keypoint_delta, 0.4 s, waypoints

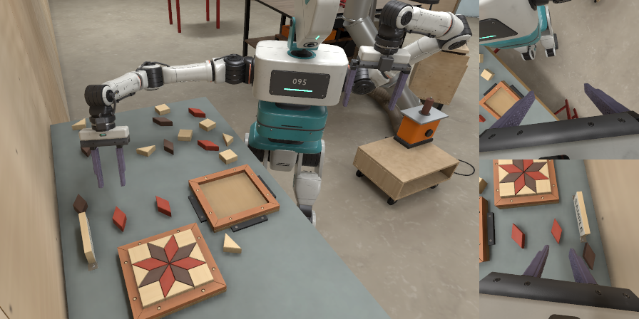R -355 700 759, 7 93 -36, -99 1 -17, 52. L 415 485 916, 0 100 0, 100 0 -9, 128. Base. Camera 1657, 3 62 79, 100 -4 0

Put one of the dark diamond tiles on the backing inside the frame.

R406523514492487462490486476 L500501500 B500500500
